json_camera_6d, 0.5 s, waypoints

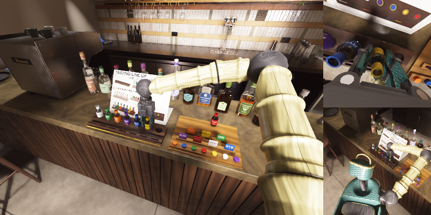R -79 92 806, 0 81 59, 95 19 -26, 35. Base. Head -16 36. Camera 615, 0 -81 -59
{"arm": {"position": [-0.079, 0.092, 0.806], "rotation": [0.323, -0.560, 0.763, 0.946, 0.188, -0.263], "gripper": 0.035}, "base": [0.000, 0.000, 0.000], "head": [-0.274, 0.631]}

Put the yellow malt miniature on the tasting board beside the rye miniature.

{"arm": {"position": [-0.080, 0.091, 0.805], "rotation": [0.323, -0.561, 0.762, 0.946, 0.188, -0.263], "gripper": 0.052}, "base": [0.000, 0.000, 0.000], "head": [-0.273, 0.631]}
